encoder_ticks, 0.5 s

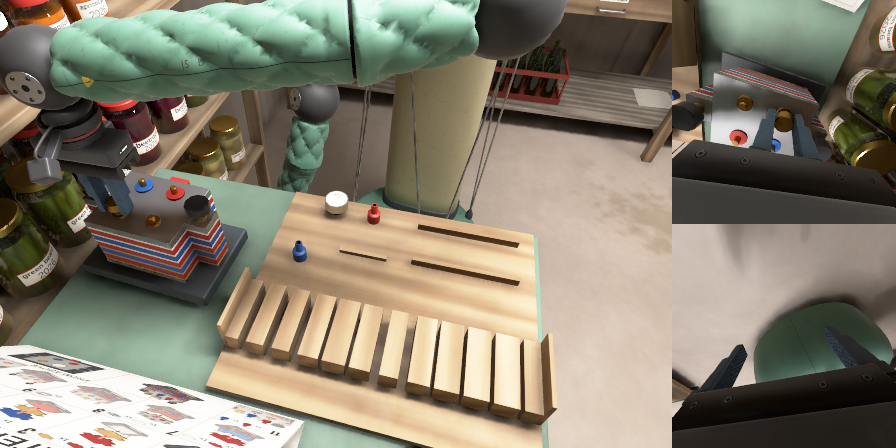R joints 23 -4 126 28 105 47 9, 267 -297 198, -36 34 -87, -87 -46 18, 110. L joints 78 -7 -92 62 79 -84 -102, 815 -309 988, 0 0 -100, 16 -99 0, 23. Torso joints 817. Base. Camera 1115 158 1441, -62 -25 -74, -37 93 -1
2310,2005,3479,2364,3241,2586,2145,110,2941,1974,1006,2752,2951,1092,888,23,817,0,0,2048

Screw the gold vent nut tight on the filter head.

2311,2003,3480,2367,3242,2586,2143,110,2950,1975,992,2753,2967,1101,528,14,817,0,0,2048
